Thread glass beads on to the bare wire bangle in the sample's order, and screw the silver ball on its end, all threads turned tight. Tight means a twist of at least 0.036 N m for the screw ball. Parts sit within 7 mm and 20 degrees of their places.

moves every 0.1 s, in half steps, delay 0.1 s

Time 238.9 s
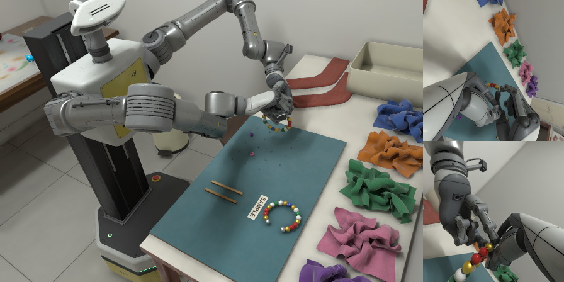C540 R544664467569572493572431505002t517537622i519563623m507547571r489545563e454601401 L535661473455507411445419521001t517461634i517437635m507451568r489453560e510609602

R497498500484484501500t500499500i500501500e492486497 Lt508485495
R499498499460458504500t500498500i500502500 Lt508485495
R499498499445440504500t499496500i499504500e468462480 Lt508485495
R499498499440434506500t499496500 Lt508485495
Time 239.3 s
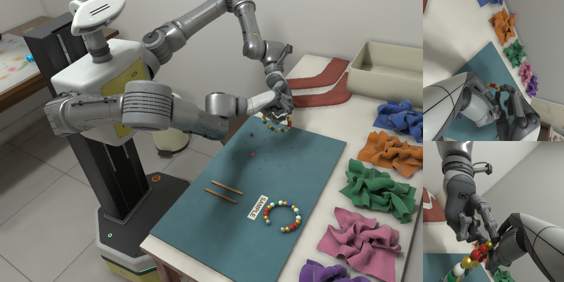C540 R544664467569572493570435530004t517535622i519565624m507547571r489544563e451595400 L535661474455507411446419521001t517461634i517437635m507451568r489453560e510609602

R497498500437432505500 Lt508485495
R499498499437434508500t500499500 Lt508485495
R497498494454454506500t500501500m500500504r500499504 Lt508485495
R496498496479478503500t500501500i500501500m500500506r500499506 Lt508485495
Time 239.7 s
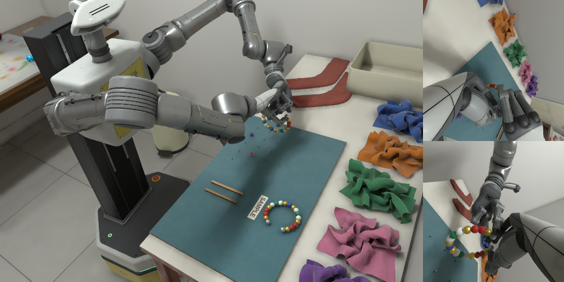C540 R545664467570571493546463581009t517532622i518568624m507547571r489544563e446593395 L535661473455507411446419521001t517461634i517437635m507451568r489453560e510609602

Rm499500507r500499506 Lt508485495
Rr500500504 Lt508485495
Ri500499500m500500503r500500503 Lt508485495
R497500497503498506500t501504500i501495500m500500502 Lt508485495
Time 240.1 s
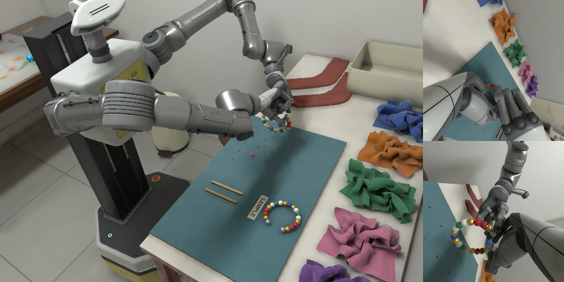C540 R544664467569572493542467585009t517533622i518569624m507547579r489543570e446593395 L535661473455507411446419521001t517461634i517437635m507451568r489453560e510609602

R497502497501496513500 Lt508485495
R499502499501496513500t501505500i501495500 Lt508485495
Rt501504500i500495500 Lt508485495
Rt501504500i500499500 Lt508485495
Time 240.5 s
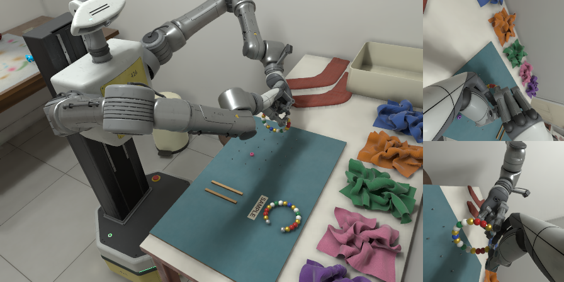C540 R544665467564577495542470585002t517537622i519564624m507547580r489543572e446595393 L535661473455507411446419521001t517461634i517437635m507451568r489453560e510609602

R496498501501500499500t500502499i500497498r500500499 Lt508485495
R496498501517520498500t500504498i501494497m500500497r500500497e505488514 Lt508485495
R496498501540546496500t500507497i501491495 Lt508485495
R496496501555564496500t500507498i501493497m500500496r500500497e518474543 Lt508485495
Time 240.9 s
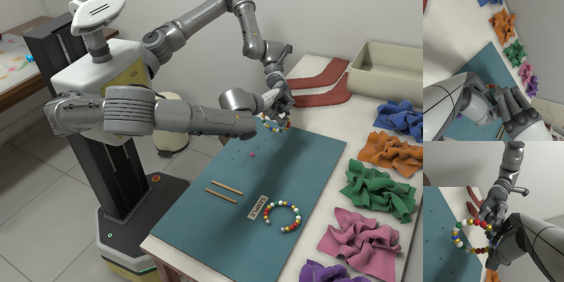C540 R544665467564577496550463578001t518538622i519563624m507547578r489543570e446592396 L535661473455507411446419521001t517461634i517437635m507451568r489453560e510609602

R496498498558570496500t500508498i501493497m500500497r500500497 Lt508485495
R496500498558572496500t500507498m500500497r500500497 Lt508485495
R496502496555572496500t500507498m500500497r500500497e538524536 Lt508485495
R495502494540554496500t500507498m500500497r500500497 Lt508485495
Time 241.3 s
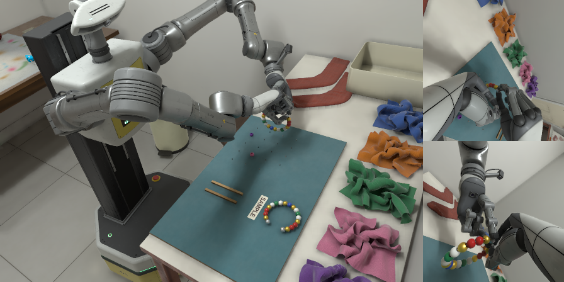C540 R544665467564577497575439524000t518539622i519563624m507547574r489543566e452593403 L535661474455507411445419521001t517461634i517437635m507451568r489453560e510609602

R496500498 Lt508485495
Rt500507498m500500497r500501497 Lt508485495
Rt500507498m500500497 Lt508485495
Rt500506498 Lt508485495
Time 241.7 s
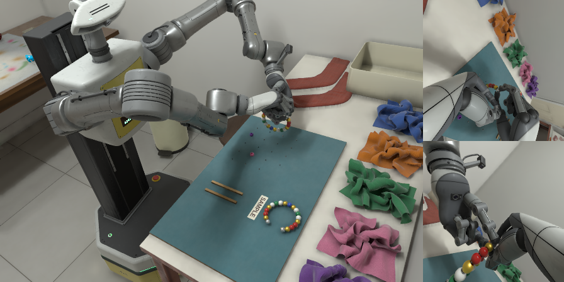C540 R544665467564577495577436504000t518539622i519563624m507547571r489544562e454594405 L535661473455507411446419521001t517461634i517437635m507451568r489453560e510609602

R497498500501502499500t500503499i501497499m500500501r500500501 Lt508485495
Rt500499500i500501500m500500502r500499501 Lt508485495
R497498500503502500500r500499501 Lt508485495
R499498499t500499500 Lt508485495
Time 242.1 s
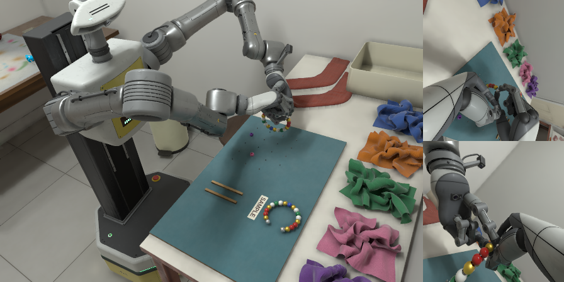C540 R544665467564576495576436503001t518538622i519564624m507547571r489544563e454595405 L535661473455507411446419521001t517461634i517437635m507451568r489453560e510609602

R499498499484482501500t500499500i500501500e493492498 Lt508485495
R500498500460454501500t500498500i500502500 Lt508485495
R499498501446434503500t499495500i499504500e470480473 Lt508485495
R497498500442426504500 Lt508485495
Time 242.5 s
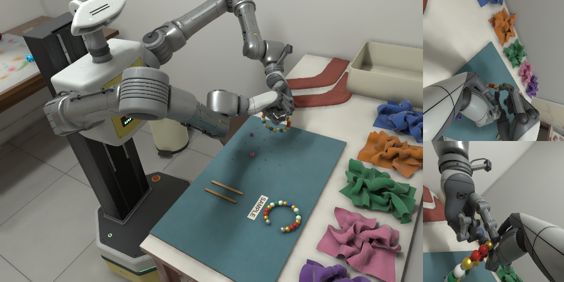C540 R544665467565576495574439529004t517536622i519566624m507547571r489543563e450591402 L535661474455507411446419521001t517461634i517437635m507451568r489453560e510609602

R497498500440426506500t500498500 Lt508485495
R499498499439428504500m500500504r500500504 Lt508485495
R497500494456448505500m500500506r500500506 Lt508485495
R497498494480476502500m500500507r500500506 Lt508485495
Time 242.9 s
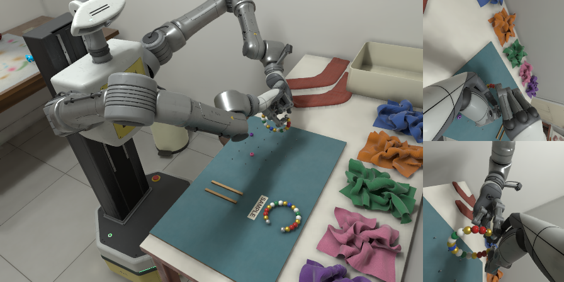C540 R544665468565576495546466582008t517533622i518568624m507547574r489543565e446594395 L535661473455507411445419521001t517461634i517437635m507451568r489453560e510609602

Rr500500504 Lt508485495
R496498501500498500500 Lt508485495
Rm500500501r500500502 Lt508485495
Ri500499499m500500501 Lt508485495
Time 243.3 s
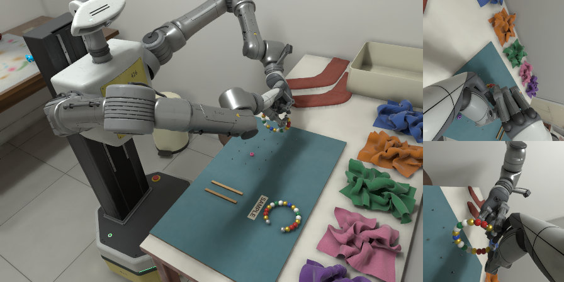C540 R544665467565576495542470586008t517533622i518569624m507547579r489543570e446595394 L535661474455507411445419521001t517461634i517437635m507451568r489453560e510609602

R496498498500498503500t501504500i501495499 Lt508485495
Ri501495500 Lt508485495
R496496498499498501500t501504500 Lt508485495
R497496500499498501500t500504500i500495500 Lt508485495
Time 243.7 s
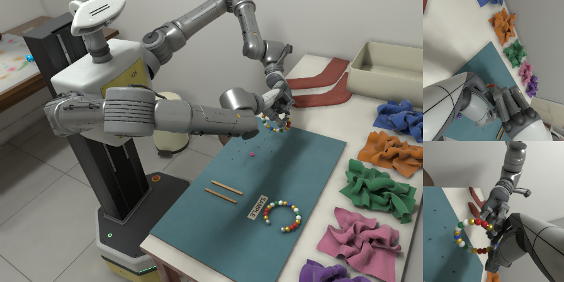C540 R544665467564577496541471586003t517536622i519565624m507546580r489543571e446596393 L535661473455507411446419521001t517461634i517437635m507451568r489453560e510609602

Rt501504500i499500500 Lt508485495
Rt500501500i500498499 Lt508485495
R497498500517520498500t500504498i501495497m500501498r500500498 Lt508485495
R497498500541550498500t500506497i501491496m500500496r500500497e511460542 Lt508485495
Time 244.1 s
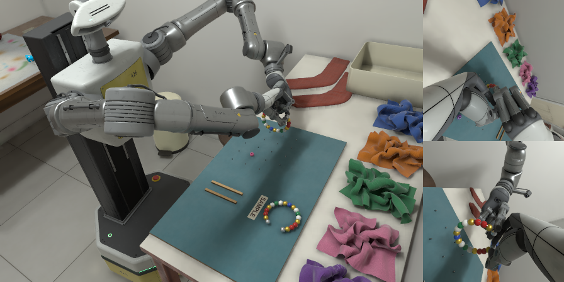C540 R544665467563577496542470586001t517538623i519564624m507547580r489543571e446595394 L535661473455507411446419521001t517461634i517437635m507451568r489453560e510609602

R496498501555568496500t500507497r500500497 Lt508485495
R496498498558574496500t500507498i501493497m500500497r500500497e524480551 Lt508485495
R496502496558576496500t500507498m500500497r500500497 Lt508485495
R497500497558574496500t500507498m500500497r500500497e536516543 Lt508485495
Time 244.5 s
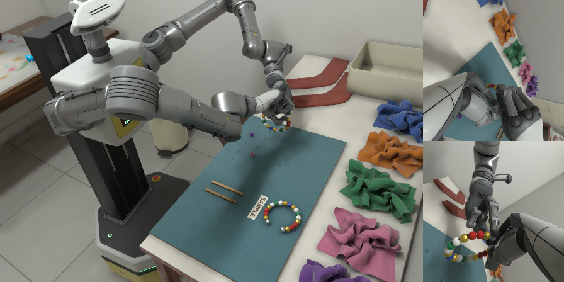C540 R544665467563578497572444541001t518538622i519562623m507547575r489543567e450590403 L535661474455507411445419521001t517461634i517437635m507451568r489453560e510609602

R494502497540554496500t500507498m500500497r500500497 Lt508485495
R494500500517526498500t500507498m500500497r500501497 Lt508485495
Lt508485495
Rt500507498m500500497r500501497 Lt507485495
